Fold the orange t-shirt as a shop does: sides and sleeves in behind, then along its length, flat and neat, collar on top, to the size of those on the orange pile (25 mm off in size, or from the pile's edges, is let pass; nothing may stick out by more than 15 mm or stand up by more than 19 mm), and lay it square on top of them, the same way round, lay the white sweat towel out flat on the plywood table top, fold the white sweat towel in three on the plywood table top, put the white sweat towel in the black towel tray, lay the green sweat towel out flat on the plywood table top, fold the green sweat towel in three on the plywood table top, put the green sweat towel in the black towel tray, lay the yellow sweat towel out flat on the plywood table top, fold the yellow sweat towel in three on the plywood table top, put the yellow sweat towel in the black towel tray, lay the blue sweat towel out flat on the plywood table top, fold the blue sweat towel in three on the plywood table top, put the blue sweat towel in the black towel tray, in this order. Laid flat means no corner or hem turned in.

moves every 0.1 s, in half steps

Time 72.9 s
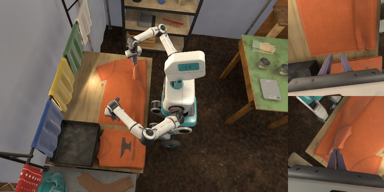C563 R499843500508600499410507457004e548791548 L466857373500600500600500493033e521787323

R549478504501512497500
R536484503501512497500e526492511
R517496504
R499508503
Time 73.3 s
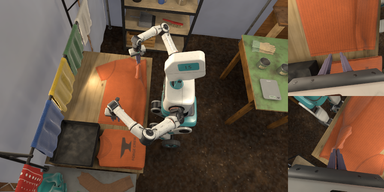C563 R505841501509600499408508463004e553790550 L466857373500600500600500493033e521787323

R484524504500500496500
R474536504500498494500
R467546505498496494500
R465548503499496496500
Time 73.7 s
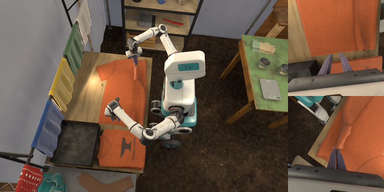C563 R500849501513599499409512461004e549793549 L466857373500600500600500493033e521787323

R469546504500496500500
R471542503501496504500
R475536503500496506500
R477534503499496509500
